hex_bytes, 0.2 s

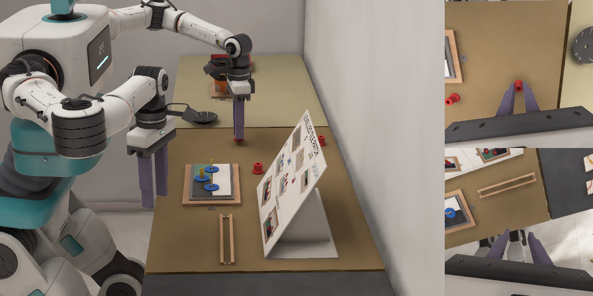R -153 711 1433, 0 100 0, -41 0 -91, 51. L 39 789 1997, 0 100 0, -14 0 99, 21. Base. Camera 822, 0 39 92, 100 1 0

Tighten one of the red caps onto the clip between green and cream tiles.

8008008008008008009A788D6EC7408057F767FE9D800800800
